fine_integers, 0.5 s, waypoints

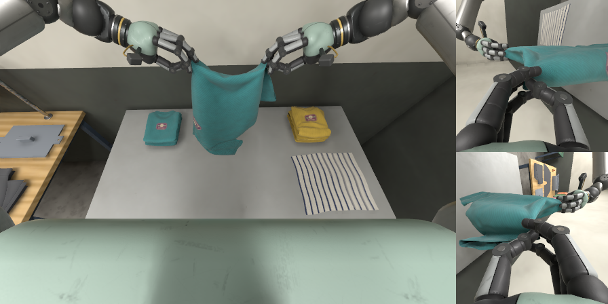R 557 -123 1374, 1 88 -47, 1 47 88, 0, tips 0 2 141, 23 -7 141, 0 16 149, -23 -7 141. L 559 98 1376, -1 -88 -47, -1 47 -88, 0, tips 0 -2 140, 23 6 141, 0 -16 149, -23 4 141. Base. Head 0 60. Camera 124 -9 1648, 49 0 -87, 0 -100 -1
55675,-12286,137357,275,26916,16171,0,0,174,14099,2303,-675,14071,0,1618,14941,-2303,-686,14070,55895,9799,137568,29,-26895,16091,0,0,-190,13972,2303,576,14098,0,-1610,14899,-2303,430,14103,0,0,0,5,10499

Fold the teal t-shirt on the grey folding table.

55570,-11639,137464,263,26940,16118,0,0,1559,13192,2303,-653,14107,0,-697,13998,-2303,-700,14057,55804,10449,137579,26,-26862,16155,13,0,-1324,13244,2303,578,14087,0,545,14043,-2303,435,14094,-14,131,-3,17,10473
